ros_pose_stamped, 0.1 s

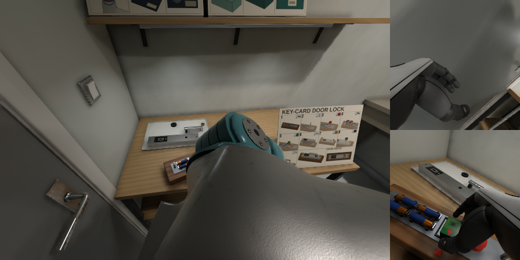R 131 -501 884, 33 29 -90, 65 -76 0, 33, tips 15 14 124, 15 80 125, 6 43 74. L 117 267 790, 34 -92 -18, -94 -35 -1, 38, tips 15 -20 124, 21 -74 125, 4 -74 125. Base. Head -76 40. Camera 81 -82 1395, 19 -74 -65, -97 -25 0
right_pose: {position: {x: 0.1311, y: -0.5007, z: 0.8842}, orientation: {x: -0.913, y: -0.340, z: -0.210, w: 0.078}}
right_gripper: {position: 0.0326}
right_thumb: {thumb_x: 0.0153, thumb_y: 0.0139, thumb_z: 0.1245}
right_index: {index_x: 0.0148, index_y: 0.0799, index_z: 0.1252}
right_middle: {middle_x: 0.0059, middle_y: 0.0431, middle_z: 0.0741}
left_pose: {position: {x: 0.1169, y: 0.2668, z: 0.7901}, orientation: {x: 0.628, y: -0.440, z: 0.528, w: 0.365}}
left_gripper: {position: 0.0384}
left_thumb: {thumb_x: 0.0155, thumb_y: -0.0202, thumb_z: 0.1240}
left_index: {index_x: 0.0207, index_y: -0.0735, index_z: 0.1252}
left_middle: {middle_x: 0.0040, middle_y: -0.0735, middle_z: 0.1252}
base: {forward: 0.0000, left: 0.0000, turn_left: 0.000}
head: {pan: -1.321, tilt: 0.707}

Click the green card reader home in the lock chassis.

right_pose: {position: {x: 0.1311, y: -0.5009, z: 0.8844}, orientation: {x: -0.913, y: -0.340, z: -0.209, w: 0.078}}
right_gripper: {position: 0.0284}
right_thumb: {thumb_x: 0.0153, thumb_y: 0.0189, thumb_z: 0.1245}
right_index: {index_x: 0.0158, index_y: 0.0749, index_z: 0.1252}
right_middle: {middle_x: 0.0057, middle_y: 0.0438, middle_z: 0.0735}
left_pose: {position: {x: 0.1169, y: 0.2668, z: 0.7900}, orientation: {x: 0.628, y: -0.440, z: 0.528, w: 0.365}}
left_gripper: {position: 0.0386}
left_thumb: {thumb_x: 0.0155, thumb_y: -0.0195, thumb_z: 0.1242}
left_index: {index_x: 0.0207, index_y: -0.0737, index_z: 0.1253}
left_middle: {middle_x: 0.0039, middle_y: -0.0738, middle_z: 0.1252}
base: {forward: 0.0000, left: -0.0001, turn_left: 0.000}
